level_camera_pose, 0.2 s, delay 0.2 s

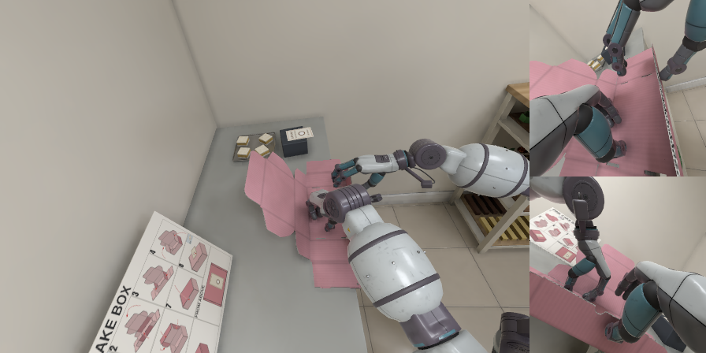R 172 662 582, -61 79 5, -79 -61 8, 63, tips 22 15 153, 30 98 155, 6 99 154. L 77 726 498, -7 100 -2, 41 1 -91, 37, tips 20 -28 152, 29 -85 153, 6 -87 154. Base. Camera 1549, -12 69 71, 99 17 0
R543666395439579505421439508063t500500500i500500500m500500500 L519681374493600498541501409037t500500500i500500500m500500500 B500500500

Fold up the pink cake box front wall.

R533667398448585504415448508052t500511499i500499500 L519686374493600498541501409036t502498501i501498501
